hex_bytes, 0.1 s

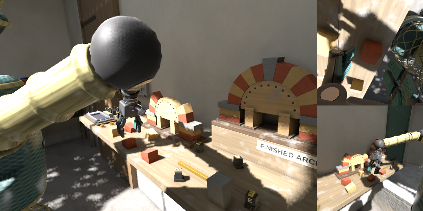R -157 308 857, -16 96 23, -82 0 -58, 72. Camera 1246, -2 23 97, 100 7 0

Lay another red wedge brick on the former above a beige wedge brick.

8067FE88B800800800753
